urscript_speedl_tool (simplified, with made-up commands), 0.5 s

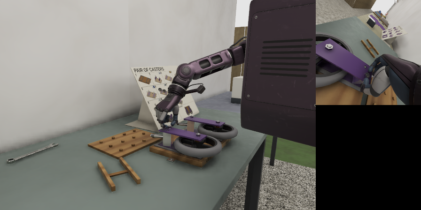R 40 231 715, 1 100 1, -70 1 -72, 11, tips 14 23 90, 14 56 92, 5 37 62, -8 33 55, -18 33 50. Base. Camera 307, 0 21 98, 100 -1 0

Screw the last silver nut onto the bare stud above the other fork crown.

speedl(in_tool([0.006, 0.003, 0.000, 0.00, 0.01, -1.98]), a=5)
rq_move(220)
set_thumb([0.000, 0.000, 0.000])
set_index([0.000, 0.000, 0.000])
set_middle([0.000, 0.000, 0.000])
set_ring([0.000, 0.000, 0.000])
set_little([0.000, 0.000, 0.000])
set_base([0.000, 0.000, 0.000])
